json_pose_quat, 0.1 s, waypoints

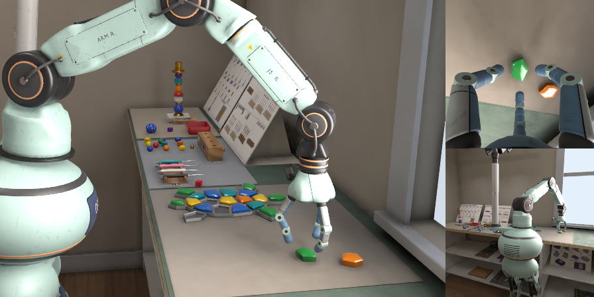R 529 -247 848, -1 1 -100, 96 -29 -1, 62, tips 0 -39 147, 33 19 147, -34 20 147. Base. Camera 101 -1374 1362, 20 94 -26, 98 -20 2
{"arm": {"position": [0.529, -0.247, 0.848], "rotation": [0.006, -0.803, -0.597, 0.002], "gripper": 0.062, "thumb": [0.000, -0.039, 0.147], "index": [0.033, 0.019, 0.147], "middle": [-0.034, 0.020, 0.147]}, "base": [0.000, 0.000, 0.000]}

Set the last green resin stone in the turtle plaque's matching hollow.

{"arm": {"position": [0.529, -0.247, 0.845], "rotation": [0.006, -0.804, -0.594, 0.002], "gripper": 0.061, "thumb": [0.000, -0.037, 0.147], "index": [0.031, 0.018, 0.147], "middle": [-0.031, 0.018, 0.147]}}
